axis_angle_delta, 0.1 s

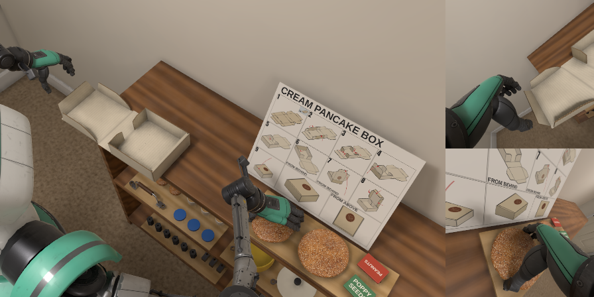R 550 -342 776, 1 -1 -100, 64 -77 1, 96, tips 15 -18 120, 21 110 121, 4 114 120, -12 108 121, -28 105 102. L 477 420 899, 8 -1 -100, -100 3 -8, 74, tips 15 -2 125, 21 -91 125, 4 -91 125, -13 -92 122, -28 -94 108. Base. Camera 13 -578 1948, 45 35 -82, 61 -79 0

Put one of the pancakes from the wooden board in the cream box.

right position: -0.2 0.1 -0.4; rotation: 0.13 0.94 0.33 0.4; thumb: 0.0 0.4 0.1; index: 0.0 -0.7 0.3; middle: 0.0 -0.6 0.3; ring: 0.0 -0.4 0.0; little: 0.0 -0.2 0.2
left position: 0.1 0.0 0.0; gripper: 7.4; thumb: 0.0 0.0 0.0; index: 0.0 0.0 0.0; middle: 0.0 0.0 0.0; ring: 0.0 0.0 0.0; little: 0.0 0.0 0.0
base: 0.0 0.0 0.0
